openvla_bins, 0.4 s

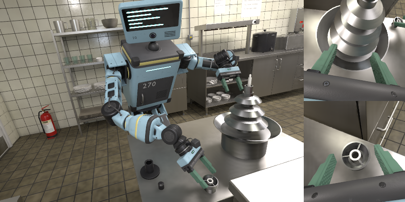R 213 288 635, 64 74 -20, -62 34 -71, 74. L 425 -63 871, 13 90 -41, -99 13 -5, 65. Base. Camera 568, -10 -93 -35

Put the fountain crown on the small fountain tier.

135 141 128 127 128 127 171 128 128 128 128 128 128 150 128 128 128
